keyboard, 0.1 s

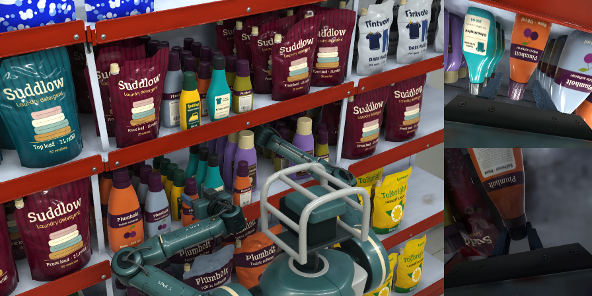R 53 916 1972, -41 5 91, -91 0 -41, 32. L -77 960 1509, -53 15 83, -84 0 -54, 62. Base. Camera 2121, 0 47 88, 100 0 0

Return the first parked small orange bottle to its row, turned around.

R> d13 r7 s21 q1 x32 L> d13 s2 e1
